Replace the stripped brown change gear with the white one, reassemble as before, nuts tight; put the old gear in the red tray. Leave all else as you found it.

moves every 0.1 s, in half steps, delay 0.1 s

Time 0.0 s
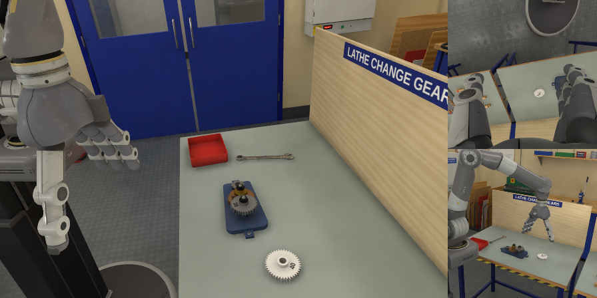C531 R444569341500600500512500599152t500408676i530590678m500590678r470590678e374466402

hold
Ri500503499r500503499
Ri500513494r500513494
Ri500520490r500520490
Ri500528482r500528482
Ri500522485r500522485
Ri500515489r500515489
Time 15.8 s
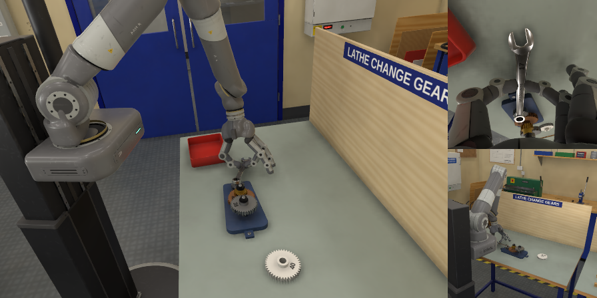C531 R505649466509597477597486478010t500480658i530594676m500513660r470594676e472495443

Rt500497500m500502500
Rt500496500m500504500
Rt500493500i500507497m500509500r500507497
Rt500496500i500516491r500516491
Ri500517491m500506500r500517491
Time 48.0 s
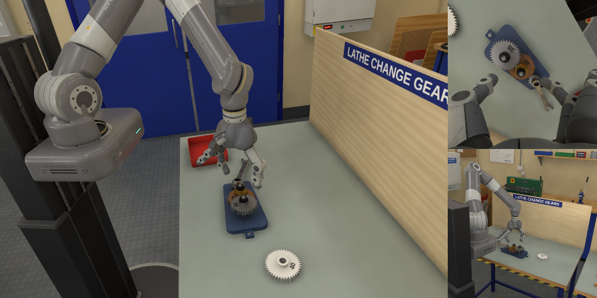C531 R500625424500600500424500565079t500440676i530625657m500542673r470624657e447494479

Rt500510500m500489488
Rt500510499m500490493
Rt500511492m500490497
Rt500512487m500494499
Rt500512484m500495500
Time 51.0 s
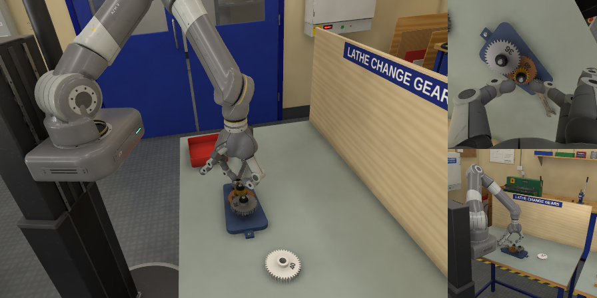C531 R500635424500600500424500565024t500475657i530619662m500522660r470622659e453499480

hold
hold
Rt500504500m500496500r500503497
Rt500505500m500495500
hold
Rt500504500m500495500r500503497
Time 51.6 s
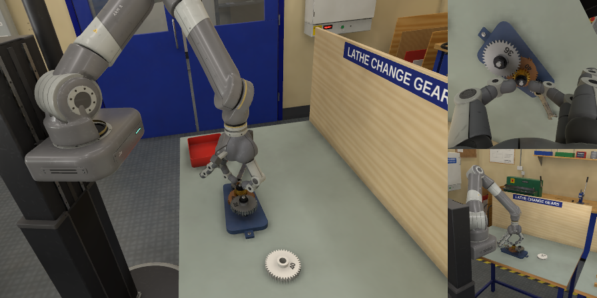C531 R500635424500600500424500565017t500479657i530619662m500519660r470621660e454500480

Rm500495500
Rt500503500m500495500
Rt500498500m500495500
Rm500495500
Rt500501499m500498499
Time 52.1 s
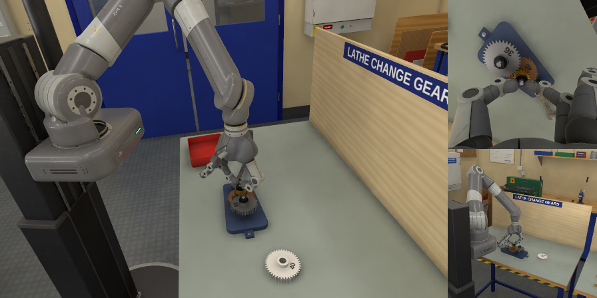C531 R500635424500600500424500565010t500480658i530619662m500513660r470621661e454500480

Rt500503499i500504497m500496498r500502498
Rt500506498i500499501m500494496r500497502
Ri500495504r500494505
Rt500506498i500491507m500492496r500493505
Ri500491506r500495504
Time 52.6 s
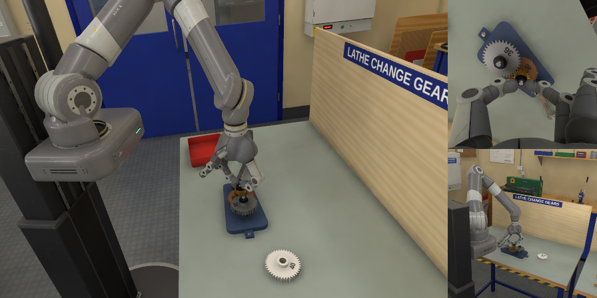C531 R500635424500600500424500565009t500481658i530617664m500513660r470614666e454500480

Ri500494505r500496503
Ri500494504r500494504
Ri500493505m500491495r500497502
R500502500500494500500
R500502500500454500500i500497501r500499501
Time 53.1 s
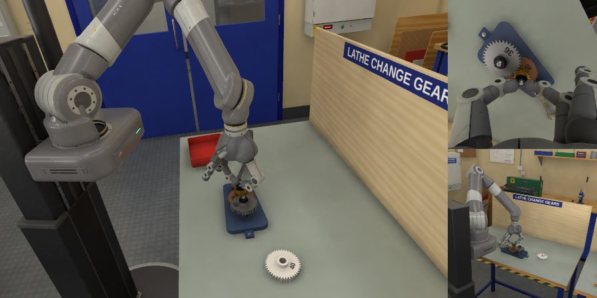C531 R500635424500600500424500565009t500481658i530606671m500513660r470607671e454499480

R499502498500410500500i500502498
R499502498502390499500
R499500498500388500500m500492496r500500499
R501500498500388500500
R502502499500388500500
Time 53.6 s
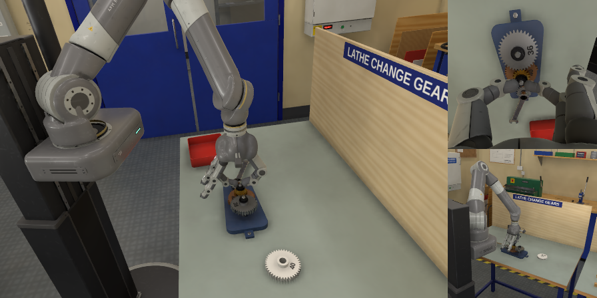C531 R500635424500600500402500481009t500481658i530601674m500514660r470604673e454489465

R502502499500390500500
R504500499500390500500
R504500499500390500500
R504500501502390499500
R504500501500388500500
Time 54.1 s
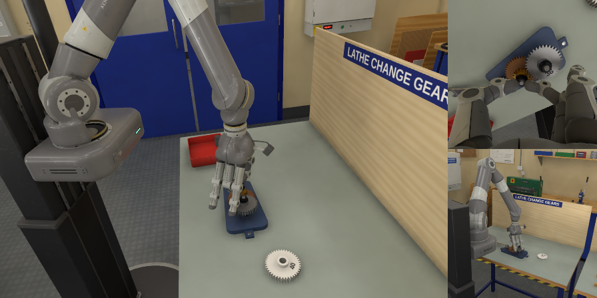C531 R500635423500600500470500405009t500481658i530601674m500514660r470602674e455482450

R504500501500390500500
R505500503500390500500
R505502503500390500500
R503500503501390502500
R503500503501390502500
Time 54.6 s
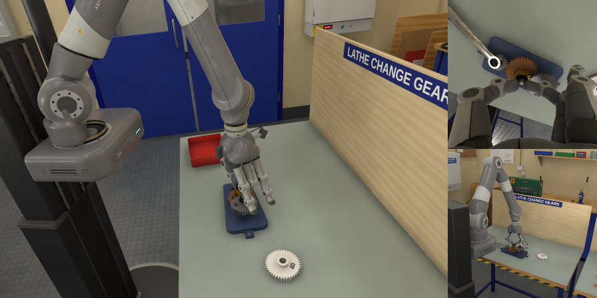C531 R501635423500600500570499428009t500481658i530601674m500514660r470602674e455479437

R503502503500388500500
R501502504500390500500
R501502504500390500500
R501500504501390502500
R501500504501390502500
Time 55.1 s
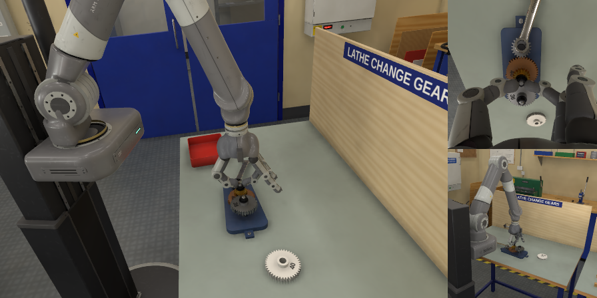C531 R501635424500600499596500528009t500481658i530601674m500514660r470602674e455478426

R499502504500390500500
R499502502500388500500
R499502502501390502500
R499502502501390502500
R498502501500390500500
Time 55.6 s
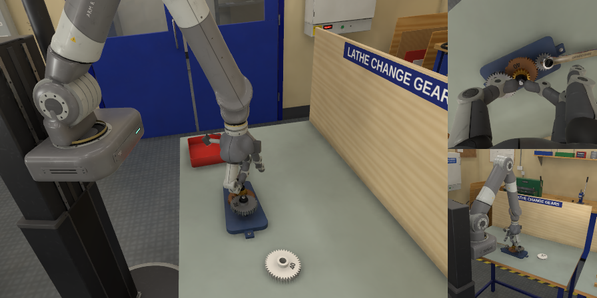C531 R501635424500600500521500598009t500481658i530601674m500513660r470602674e455479416

R498502501500390500500
R500502500501390502500
R500502500501390502500
R500502500500398500500t500504497i500505497m500494497r500505497
R500502500500438500500t500501499i500502499m500498499r500502499
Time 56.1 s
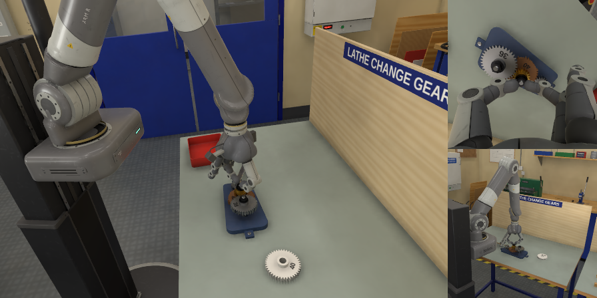C531 R500635424500600500424500566009t500481658i530601674m500513660r470602674e454480405

R502502499500480500500t500499500i500501500m500501500r500501500
Rt500497500i500499500m500502500r500499500
Rt500496500m500503500
Rt500495500i500498501m500504500r500498501
R498500501t500498500i500502500m500506500r500501500
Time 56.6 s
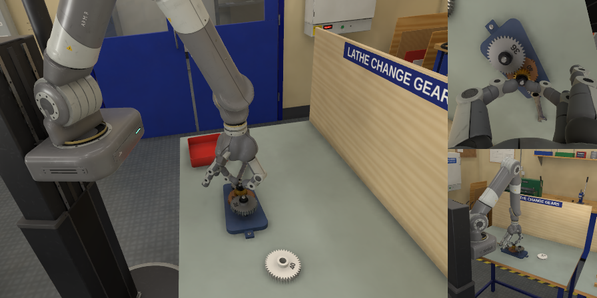C531 R501635424500600500414500551014t500478658i530601674m500516660r470601674e455481404

Ri500507496m500504500r500507496
Ri500514491r500514490
Rt500501500i500513491r500514490
R500500500500508500500i500510493r500511492
R500500500500550500500i500512490r500516487
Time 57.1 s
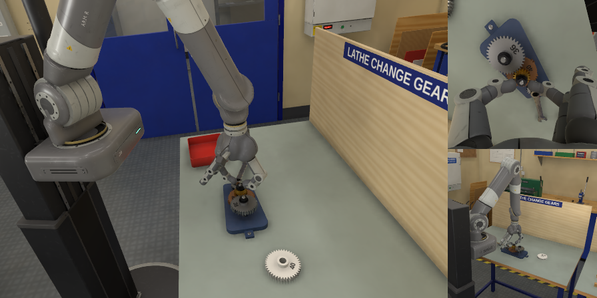C531 R500635424500600500414500552020t500477658i530613667m500520660r470611668e454480404

R501500502500594500500i500509492r500512490e502494537
R502500501500612500500i500508493
R502500501500614500500i500508493r500505496
R502500499502614499500i500505496r500505496
R502500499500616500500i500505496
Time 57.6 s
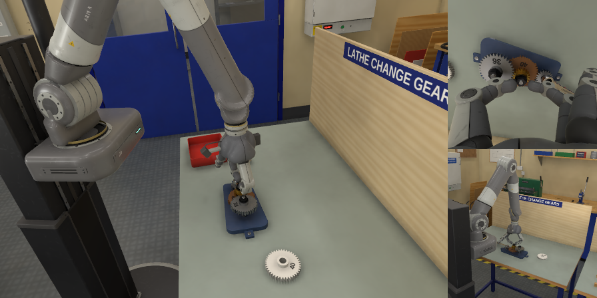C531 R501635424500600500490500600019t500478658i530622660m500520660r470621660e455479414

R500500500500614500500
R502498499500614500500i500501499r500502498
R501498498500614500500e500498544
R501500498500614500500i500502498
R500500500500614500500
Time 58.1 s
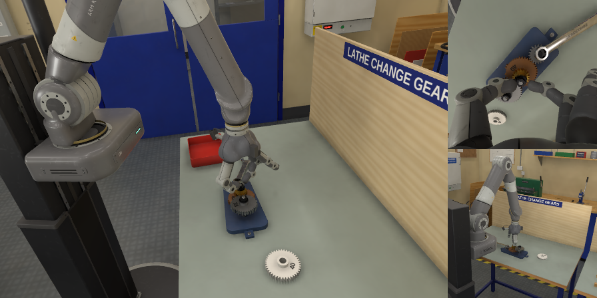C531 R501635424500600500586500551019t500478658i530623658m500520660r470623659e455478425

R499500498500614500500r500503497
R499500498500614500500
R499500498500614500500
R498500499500614500500
R498500499500614500500
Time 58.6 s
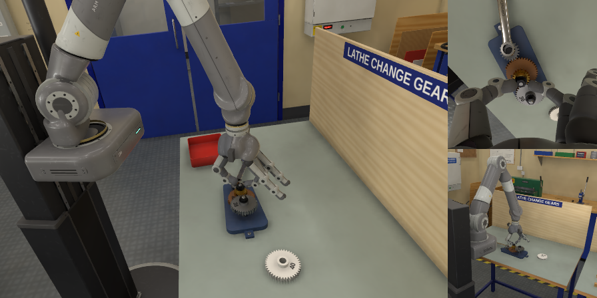C531 R501635423500600500583500445019t500478658i530623659m500520660r470622659e455479436

R498500499500614500500
R498502501500614500500
R498500501500614500500
R498500499498614501500
R498500501498614501500
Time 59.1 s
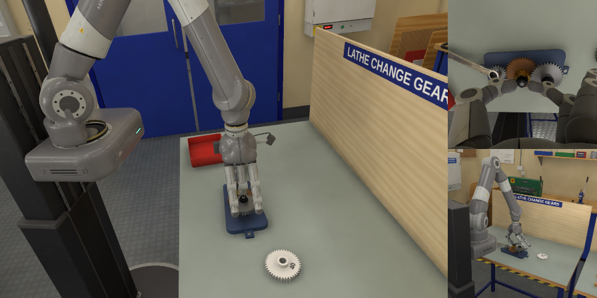C531 R501635423500600500486500401019t500478658i530623659m500520660r470622659e455482449

R499500502500614500500
R498500501500614500500e498524561
R498502501500612500500
R499502502500614500500
R499500502498614501500t500504500i500502498m500495500r500502498
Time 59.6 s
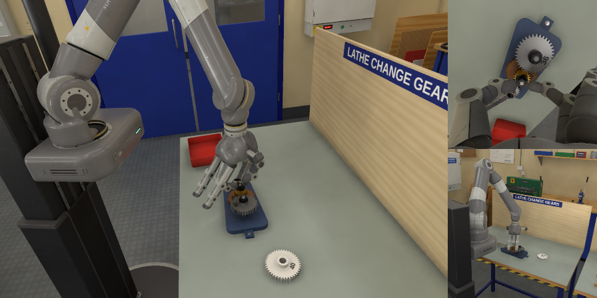C531 R500635424500600501405500469019t500478658i530623659m500520660r470622659e454489465

R501500502498614501500t500505500
R501500502500606500500m500495500
R500500500500564500500t500499500m500494500r500503497
R498502499500520500500m500495500
Rm500494499
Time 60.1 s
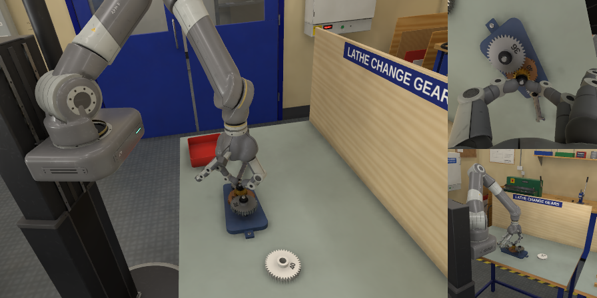C531 R501635424500600500414500551010t500481658i530622659m500514661r470621660e453497477

R500500500t500502499i500502498m500498499r500503497
R502500499500490500500t500504498i500499500m500496497r500501499
R501500498500448500500i500497502r500498501
R499500498500406500500t500505498i500496503m500494497r500497502
R501500498500388500500i500497502r500496503
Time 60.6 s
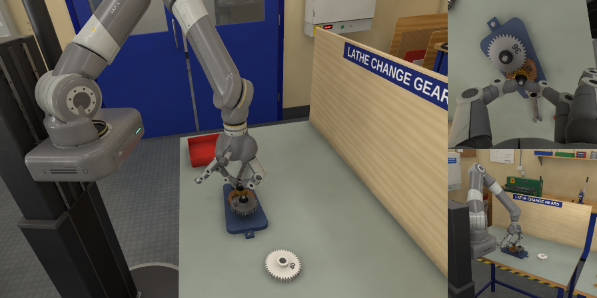C531 R500635424500600500403500526010t500480658i530616664m500513660r470617663e454493471

R501500498500384500500t500505498i500498501m500492496r500498502
R501500498500384500500t500505498i500498501m500491496r500498501
R503500497500384500500i500499500r500498501
R504500499500386500500
R504500499500386500500i500502498r500493504
